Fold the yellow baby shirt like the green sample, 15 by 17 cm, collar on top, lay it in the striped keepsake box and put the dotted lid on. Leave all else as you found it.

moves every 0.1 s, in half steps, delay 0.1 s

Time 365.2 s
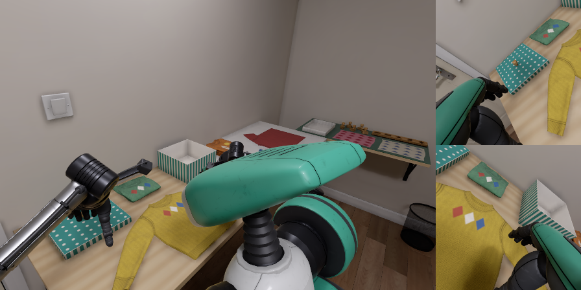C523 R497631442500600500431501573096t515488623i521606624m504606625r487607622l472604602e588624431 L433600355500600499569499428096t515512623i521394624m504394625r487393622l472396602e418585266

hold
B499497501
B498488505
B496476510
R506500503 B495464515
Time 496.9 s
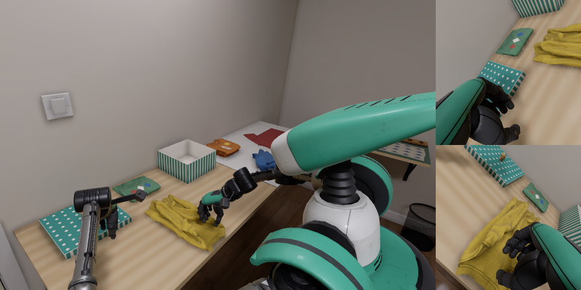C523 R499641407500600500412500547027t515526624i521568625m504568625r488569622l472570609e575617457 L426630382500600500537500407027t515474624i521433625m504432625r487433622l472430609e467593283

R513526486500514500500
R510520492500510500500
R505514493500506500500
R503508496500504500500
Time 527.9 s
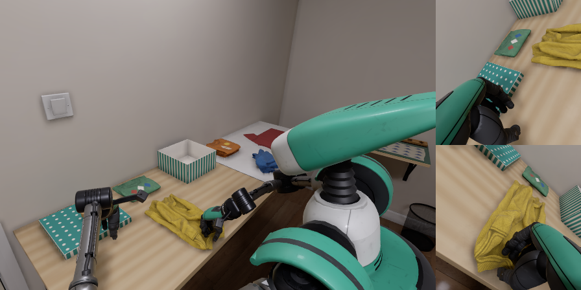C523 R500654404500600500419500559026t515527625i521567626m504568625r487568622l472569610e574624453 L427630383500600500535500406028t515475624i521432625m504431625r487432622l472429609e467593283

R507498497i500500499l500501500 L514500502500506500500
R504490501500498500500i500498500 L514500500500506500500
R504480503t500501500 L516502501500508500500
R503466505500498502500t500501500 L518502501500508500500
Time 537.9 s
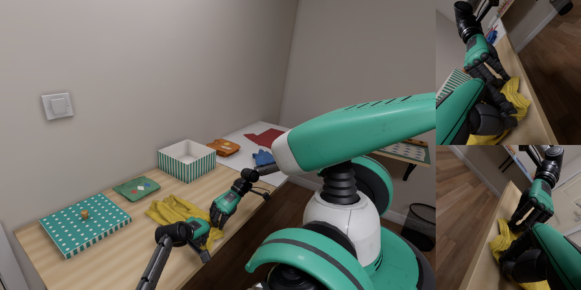C523 R508655417473596494438478425000t514541624i522548625m504551626r487549622l472549609e612603467 L491655395499596527442521421000t514461626i521447626m503448627r487453622l472451610e469604282

Rt507537477i497481489m500486492 L500504500t507450471i495528486m502517491
R500504500t506529485i497486493m500487494
Rt504522490i498490495m499489495
Rt505519492i498491496 L500504500
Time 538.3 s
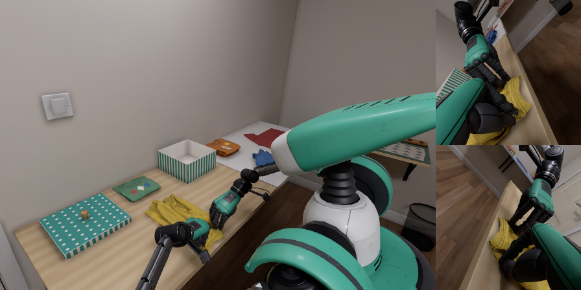C523 R508655417473596494438478425000t512545623i521545624m505555627r487547622l472549609e612603467 L491655395499596526442521421000t513457625i522448626m502448627r487453622l472451609e469605282

Rt507524489i498489495m501486494
R500504502t508528486i498487493m501485493
Rt509532483i499485492m502484492 L500506500m504518491
Rt510535479i498483490m503483491
R500506500t510536477i497481489m503481490 Li496528486
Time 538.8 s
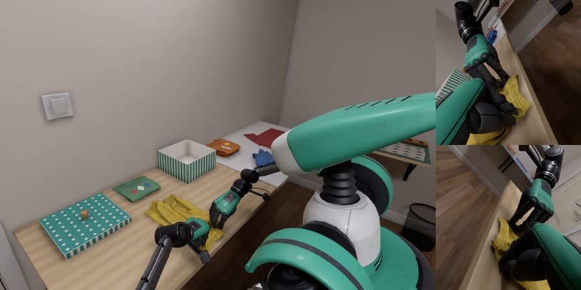C523 R508655417473596494438478425000t511548622i521543623m502555628r487547622l472549609e612603467 L491655395499596527442521421000t513457625i522448626m502447627r487453622l472451609e469605282

hold
Rt510534477
R500504502
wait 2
L500504500
hold
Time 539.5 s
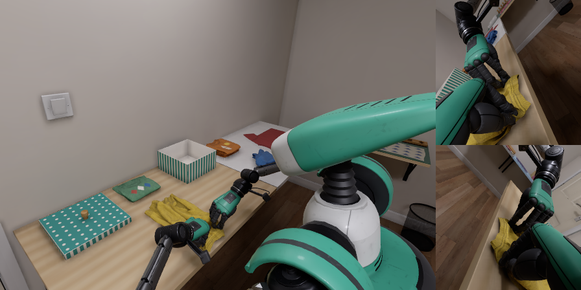C523 R508655417473596494438478425000t511550621i521543623m502555628r487547622l472549609e612603467 L491655395499596527442521421000t513456625i522448626m502447628r487453622l472451609e469605282

hold
L500506500
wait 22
R500502502498500498500 L500502500499500496500
R497498504495498495500 L498498500499502494500
R495490503491496494500 L496490501498504489500
R495482503489494494500 L495484503497506485500
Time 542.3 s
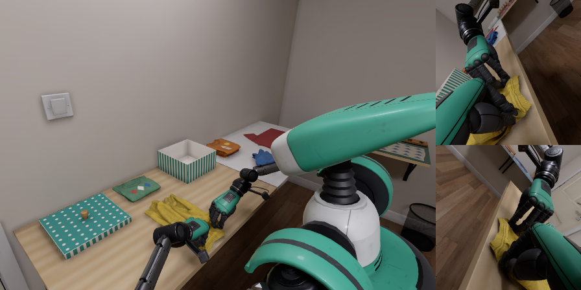C523 R508655417475597491438477425000t511550621i521543623m502555628r487547622l472549609e612603467 L490655395502596526442523422000t513457625i522448626m502447628r487453622l472451609e469605282

R495476505485494491500t508528484i498485492m503482491 L495478503495506483500t507459478i497524488m503516491
R495474507481494491500t507520490i498490495m503485493 L493476503495506481500t506466485i497520491m503514493
R495474507481494491500t505513495i499493497m502487494 L493474505498506479500t505474490i498516493m502512494
R493476507481494491500 L493476505496506477500t504475490
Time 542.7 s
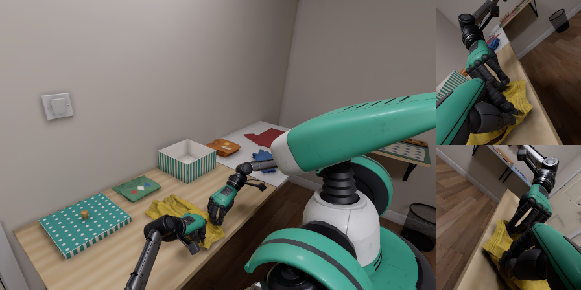C523 R507650418481596479440472425000t512551621i521544623m504556629r487547621l472549609e609604467 L490650396516596523442528423000t514457625i523447626m504447628r487453622l472451609e468605285

R493478507480496488500t505513494 L491478503496504477500t503474490
R493480507478500488500 L491480505496502477500i493513495
R493480507476502488500 L491480505494500475500
R492482509474502487500 L489480506493498470500
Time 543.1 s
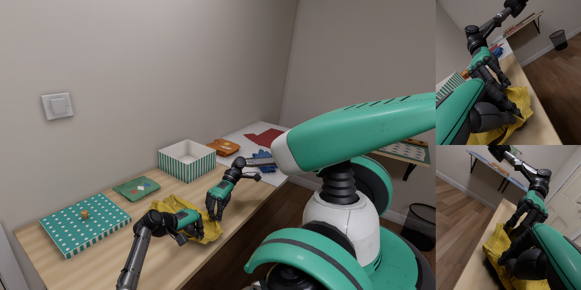C523 R505646419489593465438466429000t512550622i522544623m503556629r487547621l472549609e606605467 L489646397532593519445535424000t513456625i525450626m502447628r487453622l472451609e467607288

R490482510470504485500 L487482506493496468500i495514494
R490482510471506483500e482506497 L486484508492494466500i496515494e497506516
R490484510471506483500i497493497e484504497 L486484508492492466500
R490484512471508483500 L486482508492492466500
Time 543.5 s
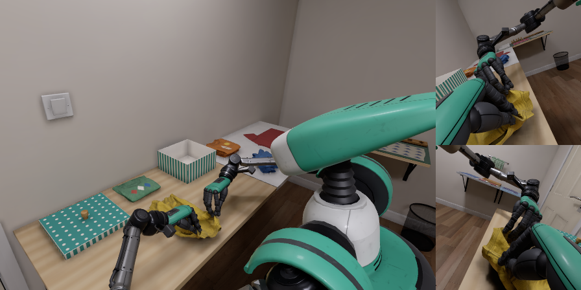C523 R504642420498584446432459439000t512550622i522544623m503556629r487547621l472549609e603607467 L487642398552584515457541420000t513457625i524449626m502447628r487453622l472451609e467609292

R488486510471508483500 L487484506491492468500
R488484510473510483500i500491496 L486484508491492470500
R488484512475510483500 L486484508491490470500
R490484512475512483500e497522493 L486484508491488470500
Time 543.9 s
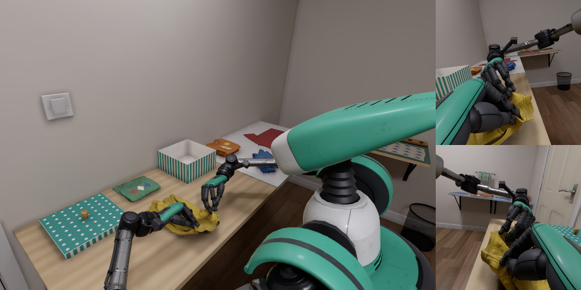C523 R502638422503571430424457452000t510550621i519544623m503556629r487547621l472549609e600609466 L484638400569571514472544415000t513457625i526450626m502447628r487453622l472451609e467611294

R488486512474514485500e499530492 L484486507491486472500
R488486512474516485500e504530490 L484486509491484472500e506520499
R487486514474516485500e506526491 L484486509491482472500e511526498
R487486514475518483500e508526489 L484486509491482470500e513526496
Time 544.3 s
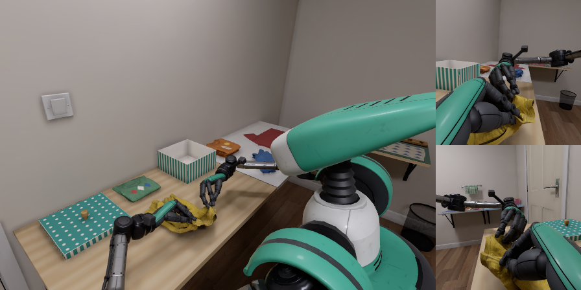C523 R499635424503559419416458466000t510550621i519544623m503556629r487547621l472549609e600614465 L482635401579559517487542410000t513457625i526450626m502447628r487453622l472451609e467613295

R488488512475520483500e510526490 L483486507493480472500e512524492
R487488514476520484500e514524490 L482488509491480472500e512524490
R487490514478520484500e514522490 L482490509490478474500e512522488
R485490514479522482500e516518491 L484490509490478474500e514520488
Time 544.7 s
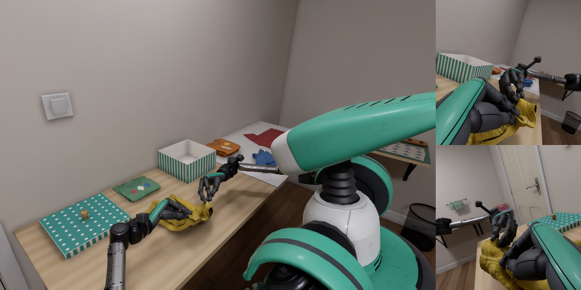C523 R496631427496541409407464488000t510550621i519544623m503556629r487547621l472549609e602619463 L478631404587541526511535407000t513457625i526451625m502447628r487453622l472451609e470618293

R486492512481524482500e520516491 L484490509490478476500e515518484
R487492514483524483500e521512494 L484492509488476476500e513516484
R487492514483526483500e523506498 L482494509488474478500e514514480
R485492514483526483500 L482494509489474480500e512512480
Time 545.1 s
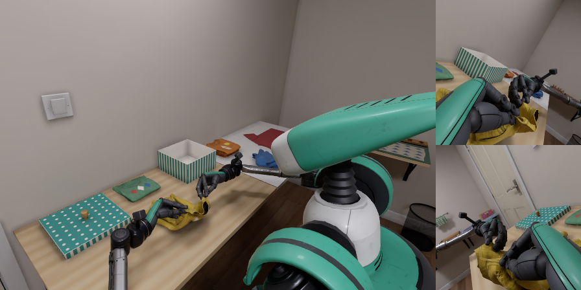C523 R493629430485530406403476508000t510550621i519544623m503556629r487547621l472549609e605622461 L475629407588529538532524408000t513457625i526451625m502447628r487453622l472451609e473622291

R491494506488516488500 L491494505494484487500e508508487
R498498502495506495500 L498498502
L500498500
L500500500500500500500
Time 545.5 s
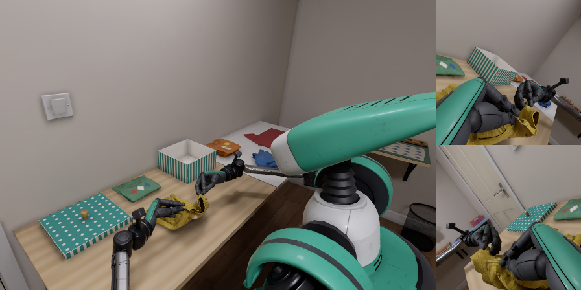C523 R491628431477524406403484519000t510550621i519544623m503556629r487547621l472549609e608622461 L473628408586524545542517411000t513457625i526451625m502447628r487453622l472451609e474624288

hold
R500500500
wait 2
R500498502500504498500 L498498500498498498500
R499498504497506495500 L496498501497494495500
R497496508493510493500 L493496503495488491500
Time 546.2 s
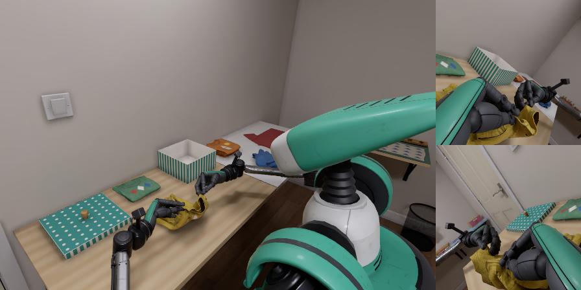C523 R490628431476524406403484521000t510550622i519544623m503556629r487547621l472549609e608622461 L473628408586523546543516411000t513457625i526451625m502447628r487453622l472451609e474624288

R494496509492516490500 L489494504492484488500
R494494513490520488500 L487494506490482486500
R493492515486522485500 L485492505489478484500
R491492517484524485500 L484492507489476482500
